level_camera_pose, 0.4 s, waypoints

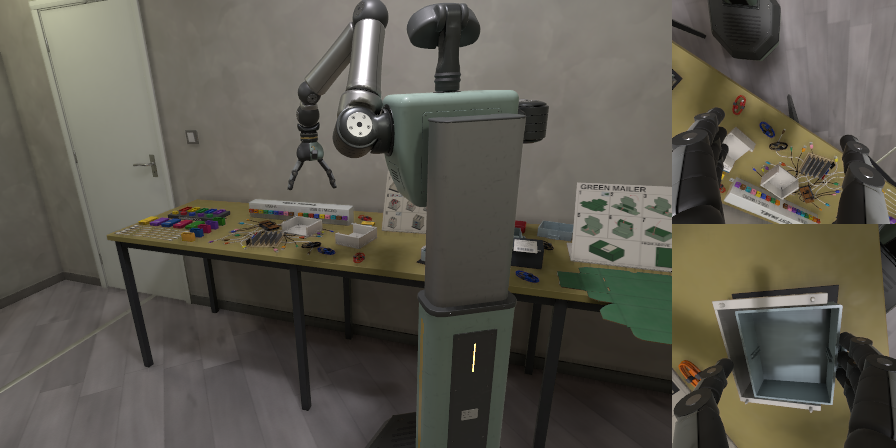R 388 593 1427, 11 98 15, -60 18 -78, 119, tips 0 -69 145, 23 68 146, 0 68 146, -23 68 146. L -98 323 1383, -1 100 0, -99 0 -16, 126, tips 0 76 145, 23 -74 147, 0 -74 147, -23 -74 147. Base. Camera 659, -1 32 95, 100 4 0
R597648607511598515440518422119t500500500i500500500m500500500r500500500 L476581596499600500401500484126t500500500i500500500m500500500r500500500 B500500500

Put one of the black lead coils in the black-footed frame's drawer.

R600648610511598515440519422120 L476580596
